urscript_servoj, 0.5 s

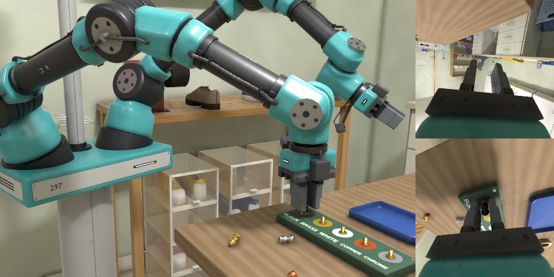R joints -15 69 56 158 -62 -130, 742 55 44, 0 0 -100, 40 92 0, 20. L joints 12 38 88 54 -16 -71, 760 455 157, 81 24 -54, -26 97 4, 31. Camera 1116 -614 335, -67 71 -22, 72 69 0
servoj([-0.2547, 1.1994, 0.9812, 2.7598, -1.0821, -2.2718]) # right
rq_move(201) # right
servoj([0.2169, 0.6601, 1.5289, 0.9478, -0.2785, -1.2409]) # left
rq_move(171) # left

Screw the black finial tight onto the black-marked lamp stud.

servoj([-0.2551, 1.1989, 0.9826, 2.7566, -1.0800, -2.9395]) # right
rq_move(233) # right
